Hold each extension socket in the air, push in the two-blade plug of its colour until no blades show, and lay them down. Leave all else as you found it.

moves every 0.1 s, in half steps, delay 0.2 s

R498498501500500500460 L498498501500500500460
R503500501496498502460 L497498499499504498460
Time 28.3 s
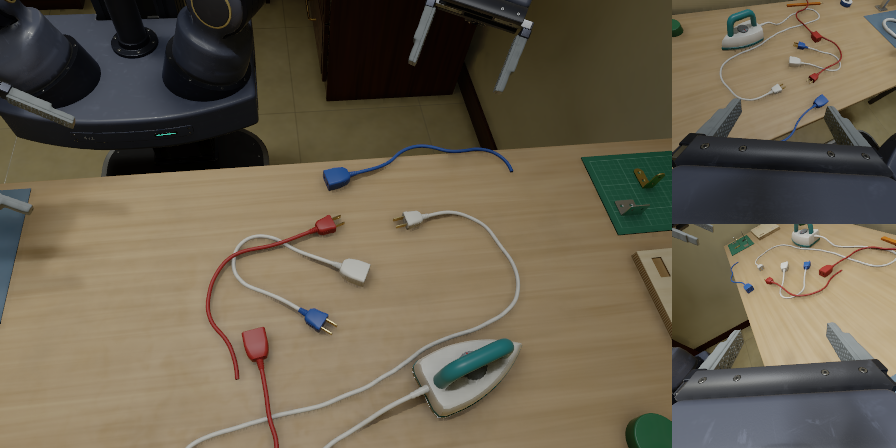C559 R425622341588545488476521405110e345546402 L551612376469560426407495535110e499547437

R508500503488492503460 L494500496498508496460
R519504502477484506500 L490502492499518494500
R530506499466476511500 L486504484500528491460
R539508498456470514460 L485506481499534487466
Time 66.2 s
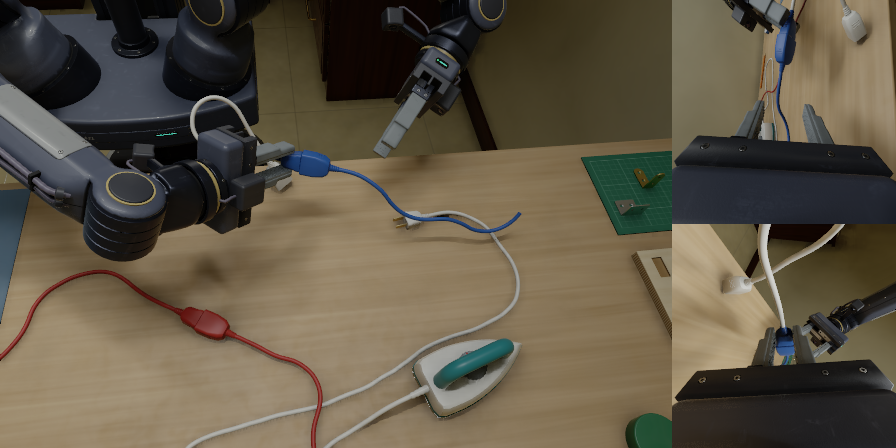C559 R495626349562549562513416552022e395582355 L529625353449542425494585552050e507551431

R486504489464504508500 L521502493533490500500
R486502489464504508500 L521502493533492500500
R484504490466506507500 L520502491534492502500
R484504490466506507500 L520502491534492502500
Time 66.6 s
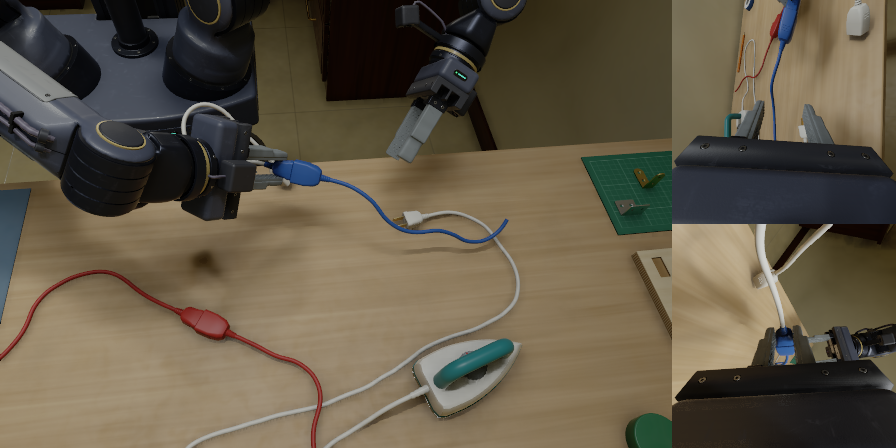C559 R492627347560566545520433571022e392573361 L533626351453559434489570571050e507551430

R484502490466504507500 L519502494533492500500
R486502489464504508500 L519502494533492500500
R485502487466506507500 L519502494531492501500
R485500487466506507500 L519502494532492503500
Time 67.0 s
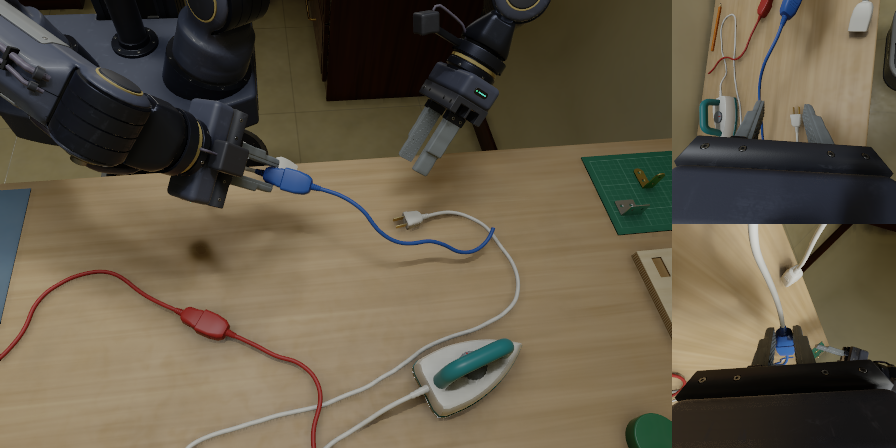C559 R490629344557578525526454585022e390564369 L538627349456574449484550585050e508552425

R483500488466504507500 L519500494534492502500
R483500488464504508500 L519500494533492500500
R483502488466506507500 L518500496531492501500
R485504487468506506500 L516500497529492502500
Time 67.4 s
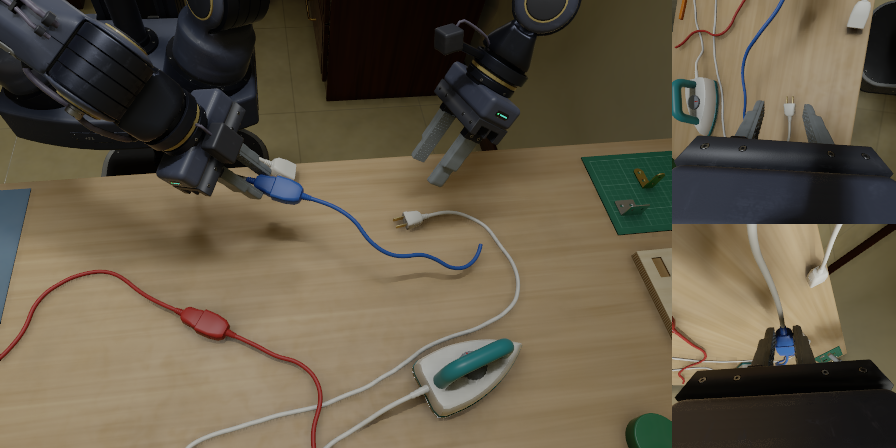C559 R487629341554584501530479593022e390557378 L543628347457584466478527594050e512556418

R486516484474504505500 L514500496524494500500
R486532480482502504500 L507500497517496499500
R487550475 L502498499
R486562474 L500498500503500501500
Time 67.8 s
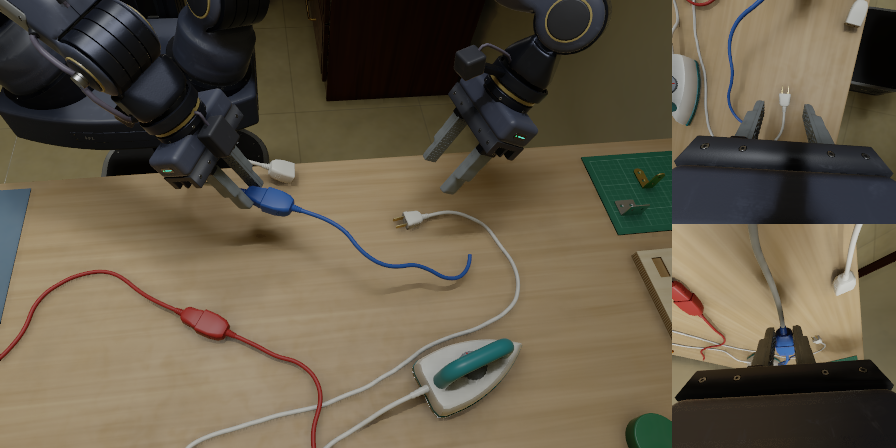C559 R484633337550585484534498594022e391554383 L546628347458588479474510596050e514559411

R488564475
R490558478
R492546482
R493532485
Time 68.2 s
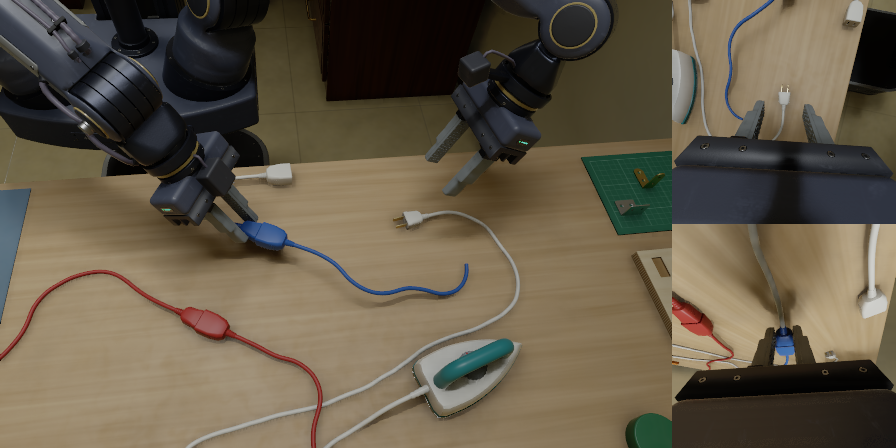C559 R482647331550585483534499594022e393559377 L546628346457588480474508596050e514560410

R493518490
R496508495498500501523
R497500499
hold
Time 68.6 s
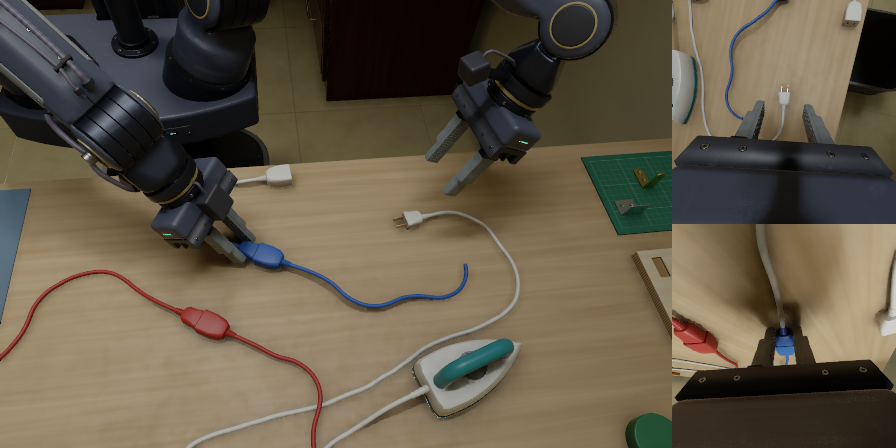C559 R481652329550585483534499594022e394561374 L546628346457588480474509596050e514560410

hold
hold
hold
hold
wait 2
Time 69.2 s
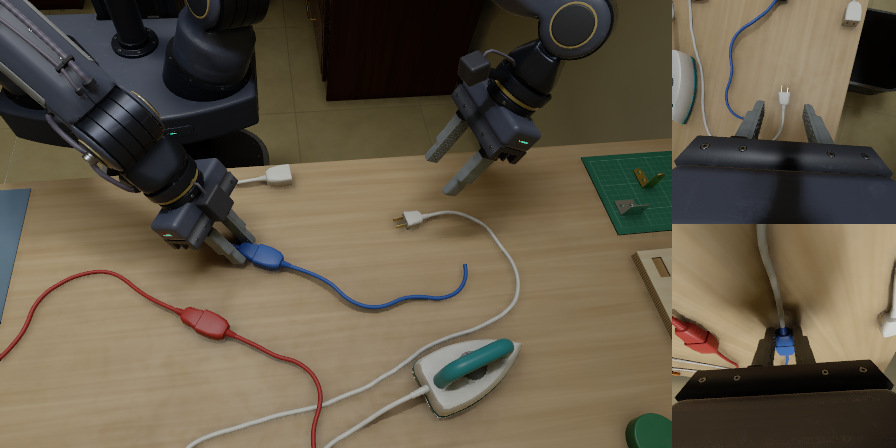C559 R481652329549585483534500594032e394561374 L546628346457588480474509596050e514560410

hold
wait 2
R495486502
R491472504
R486452508
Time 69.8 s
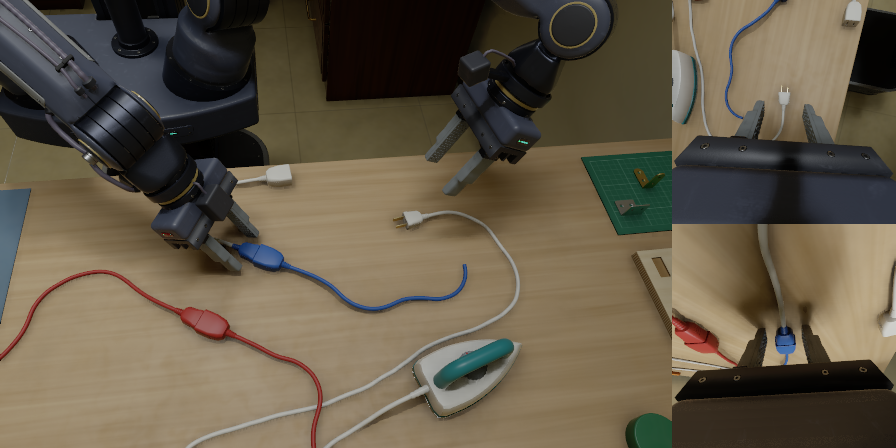C559 R481652329549585483534499594045e394561374 L546628346457588480474509596050e514560410

R484438514499496498507 L499498503500500500497
R489442525500490496500 L499504503
R495462537500482496500 L498510501502498499500
R504482553500472496500 L500514500504498500500
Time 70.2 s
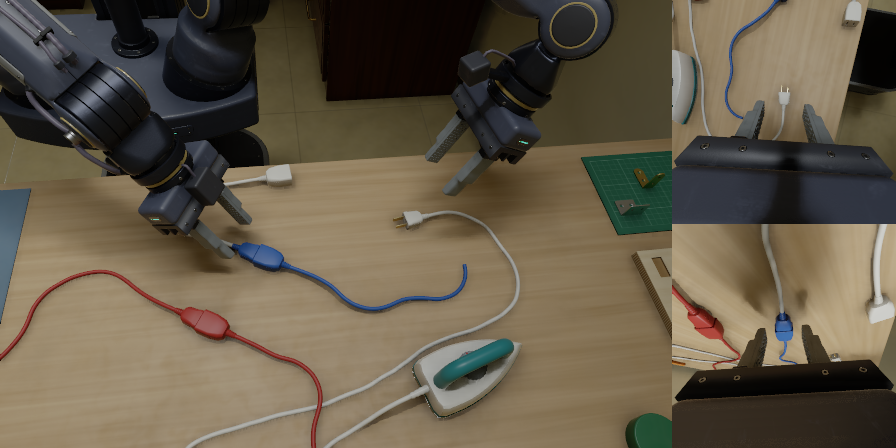C559 R479641331551585483532500595045e388556378 L546628347457588480474509596050e515560410

R509494559499468494500 L502516499506500499500
R514500564499466492500 L503518501506498499500
R515502566499466492500 L501518502504498500500
R512502565500466491500e490510483 L501518502504498500500
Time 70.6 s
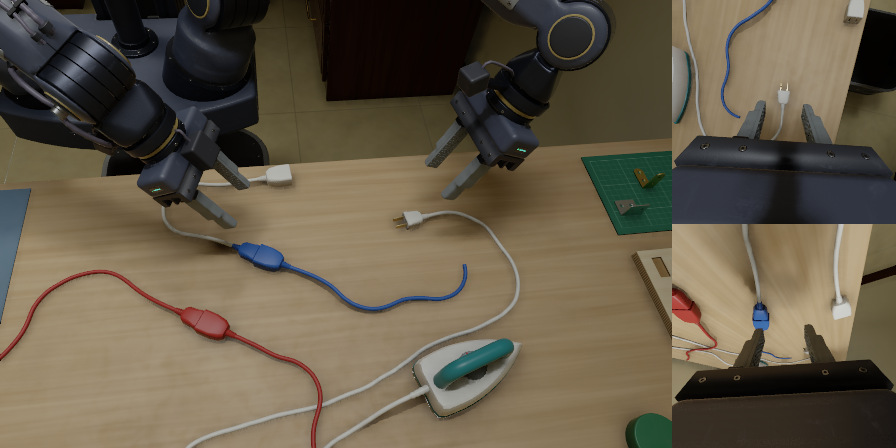C559 R480638342556582494512499599052e382556376 L547632346458589483473505596047e515562408

R511502563501466493500e492512482 L503520501504498500500
R510506555499470494500 L503520501504498500500
R507512545499476494500 L501522502504500500500
R503514527500486496500 L500520500
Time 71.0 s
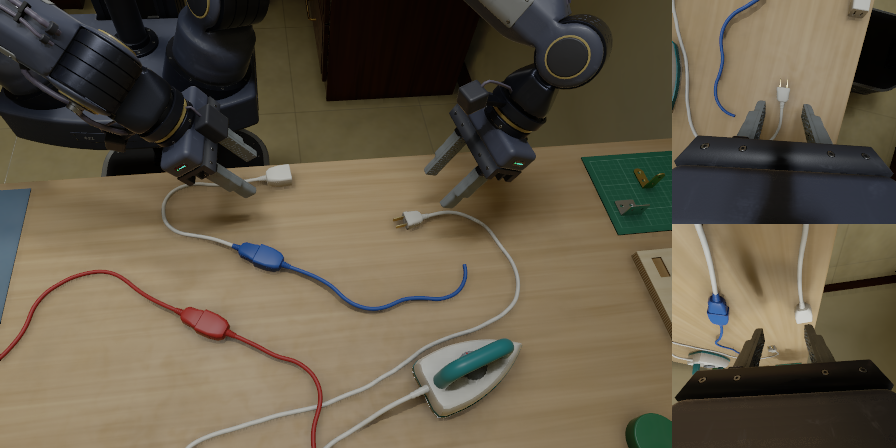C559 R483639355561579509487499599052e380558372 L548636346457589486471502596047e517564406

R500512513 L498514501
R498506505500498500500 L498506501
hold
L498498501
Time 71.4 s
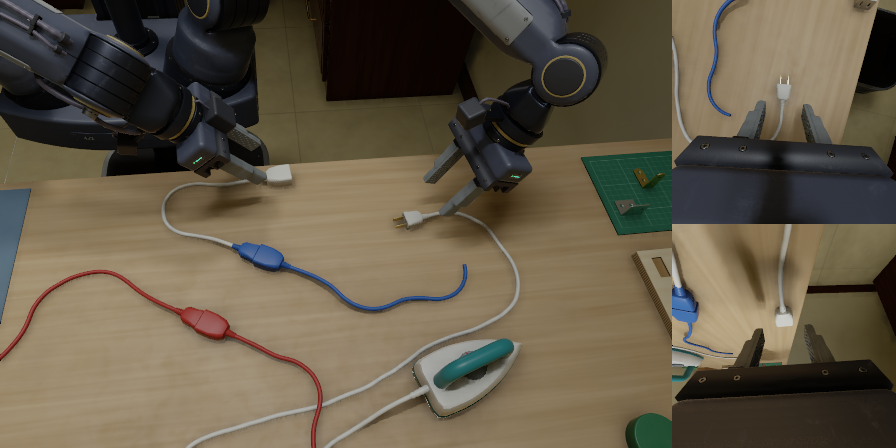C559 R484642360561578514478500598052e381560370 L548641346457589487472500596047e518565405

hold
R500500500 L496498502
R503504503 L494506501
R509512505 L490516498
R516524506501502497500 L485528496
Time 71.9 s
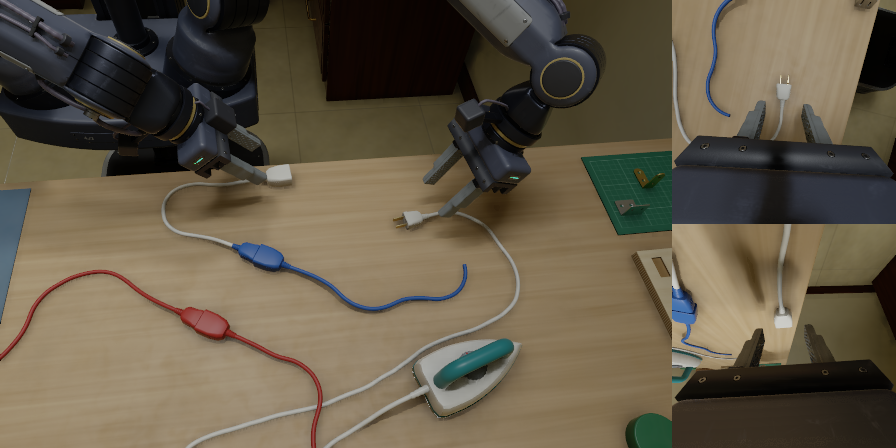C559 R484642360561578514478500598052e381561370 L548641346457589487472500596047e517565405

R523532507 L480536496
R526534508 L479538497
R523530507 L481536498
R516520506 L486524498
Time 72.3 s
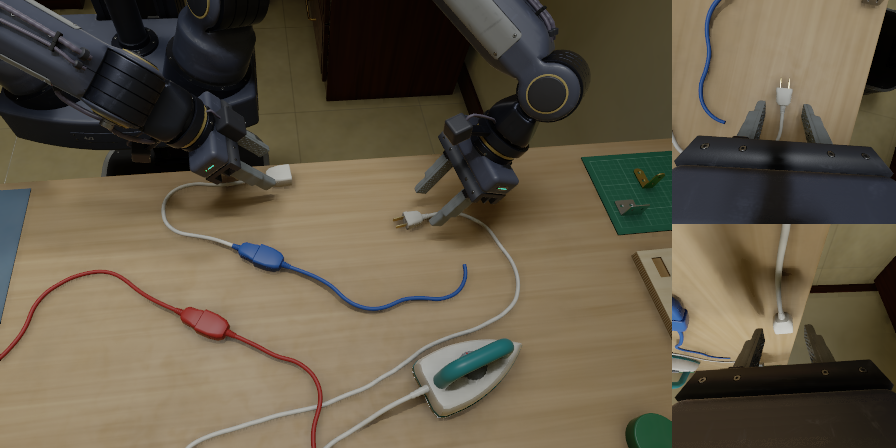C559 R489648361562577514479500598052e386564367 L545648345457589487472500596047e518566403

R509510505 L491512500
L496502500
hold
R498498501499500498460 L498498501499500498460
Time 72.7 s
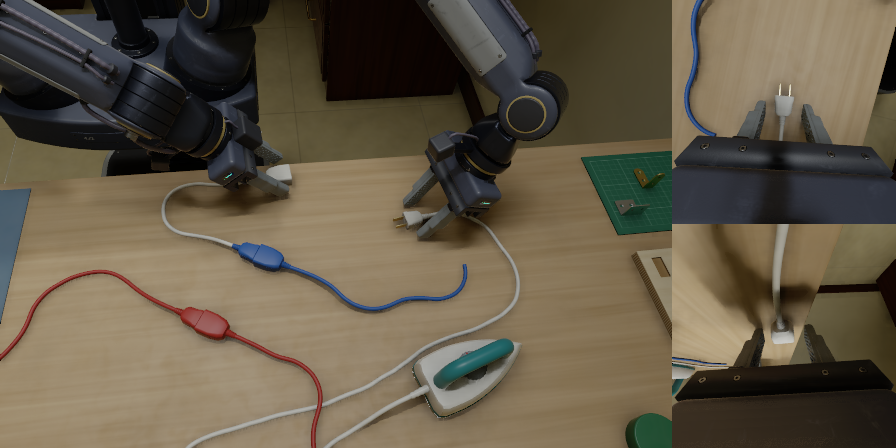C559 R492652362562577514479500598052e390566367 L542653344457589487472500596047e518566403

R498498501500500500460 L499498503499500498460
R498498501500500500460 L499498503500500500460
hold
R498500501500500500460 L498498501500500500465
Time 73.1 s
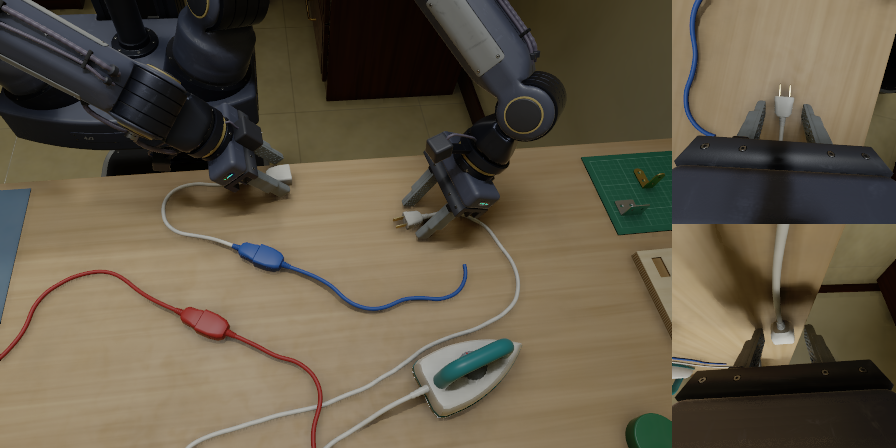C559 R492652362562577514479500598051e390566367 L542653344458590487472501596042e518566403

R498500501500500500470
hold
hold
hold
hold
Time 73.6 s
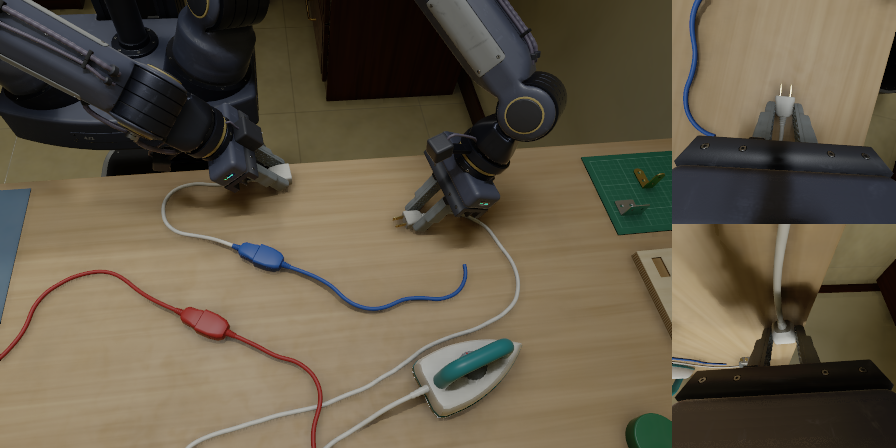C559 R492652362562577514479500598029e390566367 L542653344457590487472500596023e518566403

hold
R498488501 L498486501
R498472501 L498470501
R499452503502500499500 L497452503497502499500
R499442503506500499500 L495442502493502499500
R500448500513502500500 L490450502486504498500
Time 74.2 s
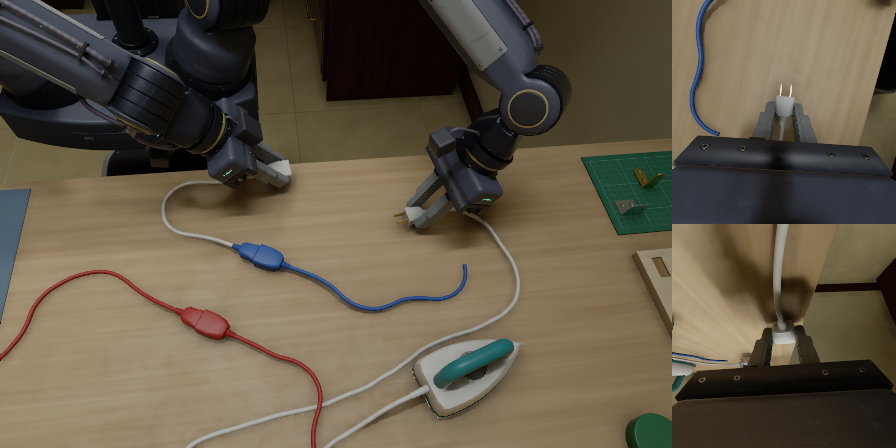C559 R492647362562577514479499598029e388564368 L542647344458590487472501596023e516564404

R502462499523504503500 L486462502477504497500
R504478498531506501500 L484476503471506498500
R504486500536506501500 L482482504464508499500
R504488498536506501500 L482488504464508499500
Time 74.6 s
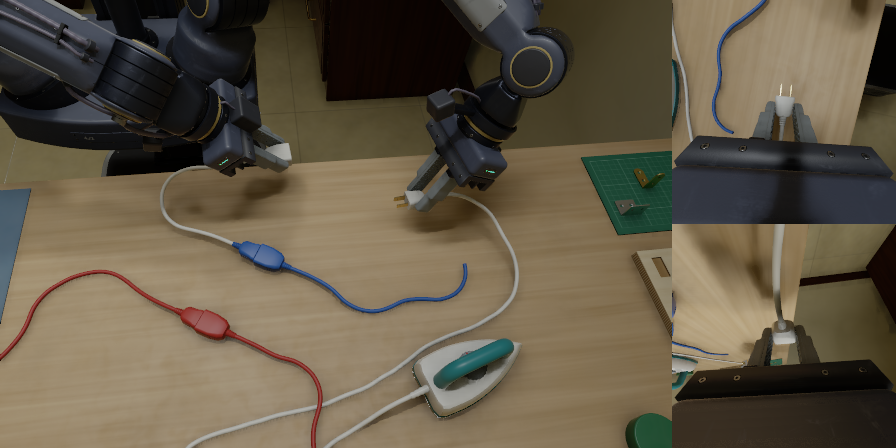C559 R493638361562575525482483597029e386565366 L540639345458587474475517596023e513559412

R504486498535506499500 L482486504463506497500
R505486498535506499500 L482484504465506496500
R505486498536506501500 L483484506465508496500
R504486498536506501500 L483486506464508499500
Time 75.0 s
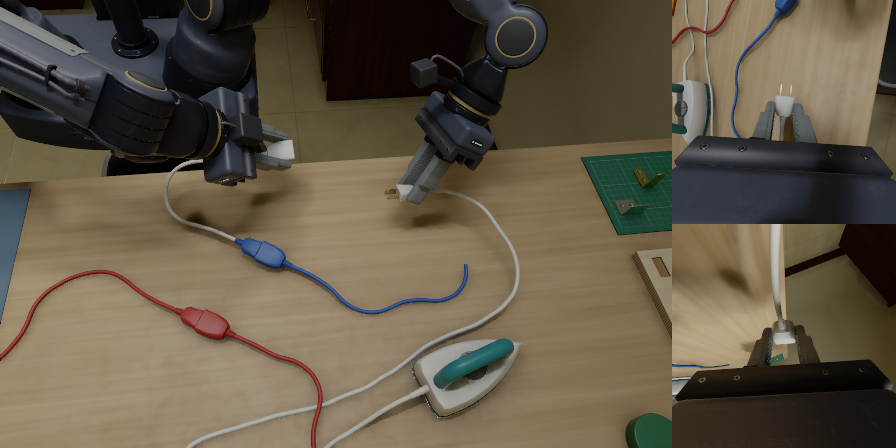C559 R494636361563566541486458590029e386572360 L537637345458578454481542589023e511555421

R503486497536506501500 L480484505464508499500
R505486498534506502500 L480482505463508497500
R505486496536506501500 L481484506463508497500
R505484496535506499500 L481484506464508499500
